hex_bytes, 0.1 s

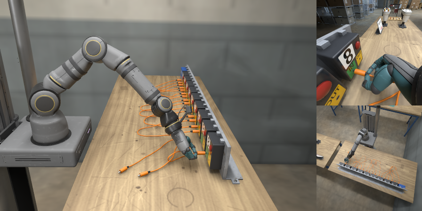R 152 526 766, 65 74 16, -4 24 -97, 0, tips 14 28 90, 16 43 92, 5 37 55. Base. Camera 1422, 1 40 92, 100 -3 0

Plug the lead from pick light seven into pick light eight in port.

8167F981C8057FA7F8FFF800800800800800800800800800800800800
